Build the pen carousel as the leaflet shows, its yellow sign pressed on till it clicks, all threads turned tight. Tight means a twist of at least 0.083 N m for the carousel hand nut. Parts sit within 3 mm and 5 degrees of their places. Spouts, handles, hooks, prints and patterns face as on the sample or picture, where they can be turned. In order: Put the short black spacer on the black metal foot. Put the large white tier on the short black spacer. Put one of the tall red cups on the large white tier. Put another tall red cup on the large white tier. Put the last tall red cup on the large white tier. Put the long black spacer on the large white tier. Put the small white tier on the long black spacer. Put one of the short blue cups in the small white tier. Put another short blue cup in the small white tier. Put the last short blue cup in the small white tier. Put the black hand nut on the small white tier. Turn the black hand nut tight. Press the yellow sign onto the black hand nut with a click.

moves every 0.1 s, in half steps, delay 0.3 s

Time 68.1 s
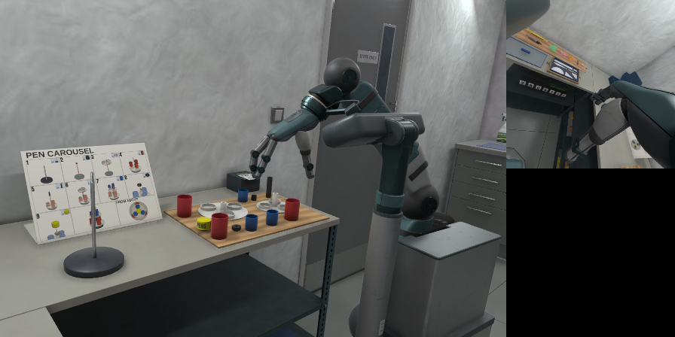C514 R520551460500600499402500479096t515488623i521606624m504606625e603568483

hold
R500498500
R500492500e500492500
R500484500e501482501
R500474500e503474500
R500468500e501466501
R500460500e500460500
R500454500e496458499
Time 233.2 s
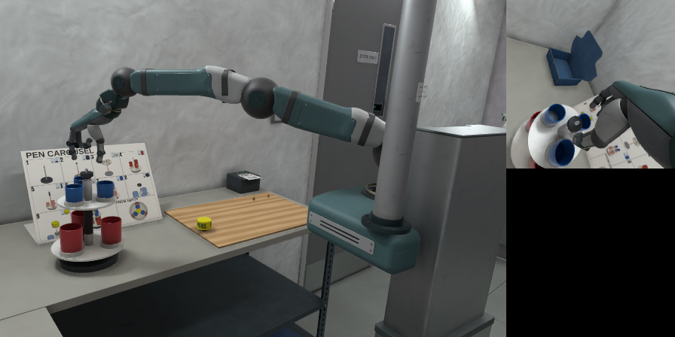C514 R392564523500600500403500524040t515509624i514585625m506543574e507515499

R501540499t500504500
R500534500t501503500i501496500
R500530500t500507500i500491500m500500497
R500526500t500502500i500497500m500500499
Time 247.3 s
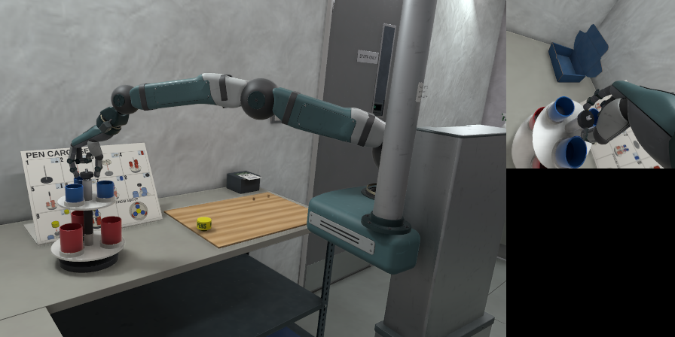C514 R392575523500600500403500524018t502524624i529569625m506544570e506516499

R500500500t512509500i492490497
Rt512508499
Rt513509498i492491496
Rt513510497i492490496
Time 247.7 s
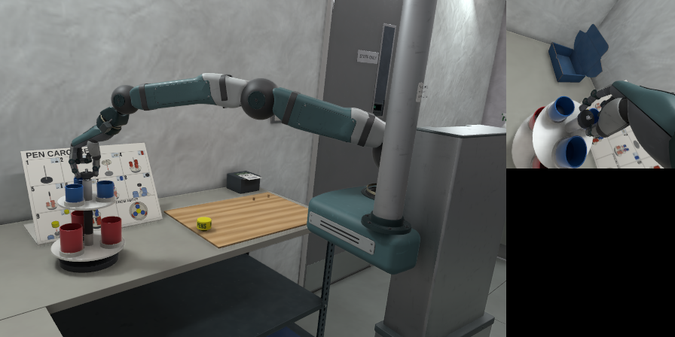C514 R392575523500600500403500524005t499533624i532560625m506544570e506516499

Rt514511497i492490496
Rt513512496i492489496
Rt512514496i493488496
Rt510515495i494487495
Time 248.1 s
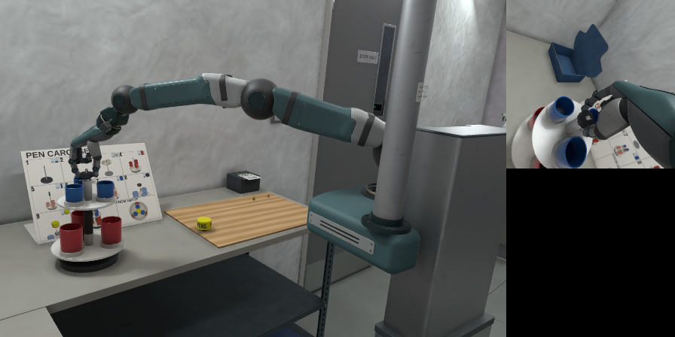C514 R392575523500600500403500524011t504529624i527564625m506544570e506516499

Rt508515495i497486496
Rt503499499i498501500
Rt501496500i499505500
Rt500495500
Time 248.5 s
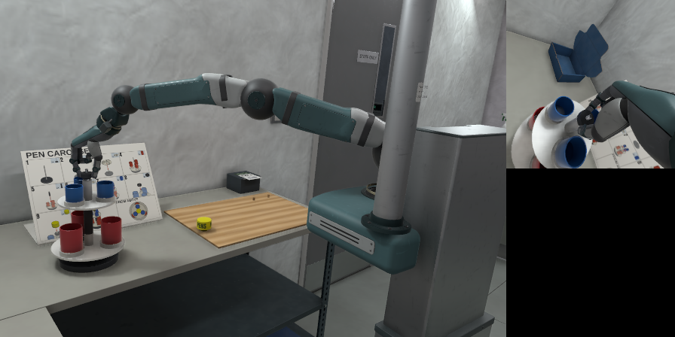C514 R392575523500600500403500524015t515526624i517567625m506544570e506516499

Rt495497500i505503500
Rt487501500i513499500
Rt481506500i517494500
Rt483509500i514492500
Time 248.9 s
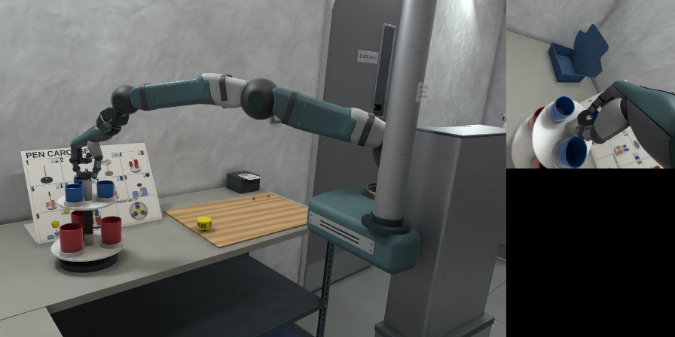C514 R392575523500600500403500524020t518523624i514571625m506544570e506516499

Rt493510499i506491499
Rt504512499i498489498
Rt511514499i493486497
Rt512509500i493490498
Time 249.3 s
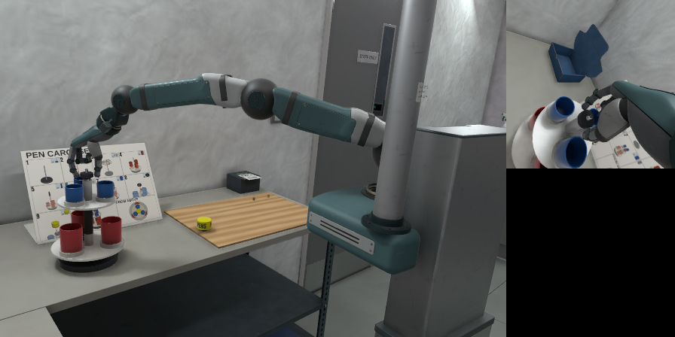C514 R392575523500600500403500524015t499526624i532567625m506544570e506516499

Rt511508499i493491497
Rt512508498i493491496
Rt512508498i493491496
Rt513509497i492491496
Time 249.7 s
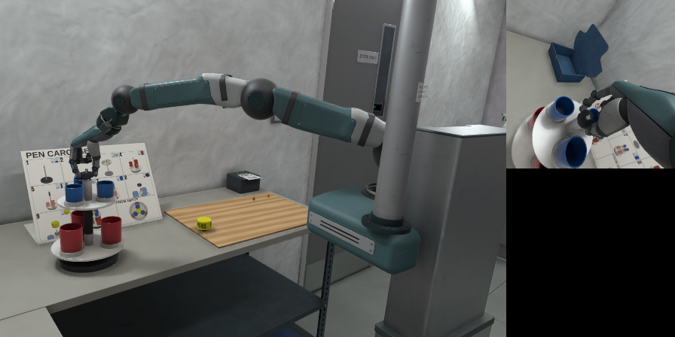C514 R392575523500600500403500524004t500533624i531560625m506544570e506516499

Rt514511497i492490496
Rt513512496i492489496
Rt512513496i494488496
Rt511515495i496487496
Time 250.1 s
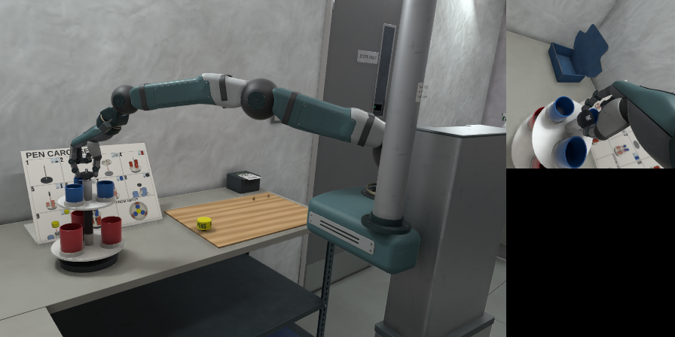C514 R392575523500600500403500524010t505529624i526564625m506544570e506516499

Rt504500500i496501500
Rt503497500i498504500
Rt501495500i499505500
Rt498497499i502504499
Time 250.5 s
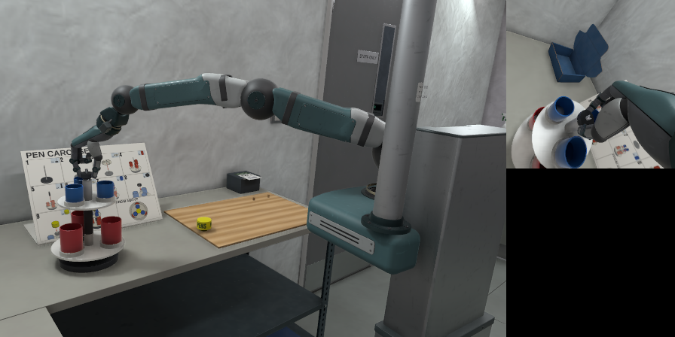C514 R392575523500600500403500524015t515526624i517567625m506544570e506516499

Rt490499500i509501500
Rt483504500i516496500
Rt482508500i517492500
Rt489510500i510491500
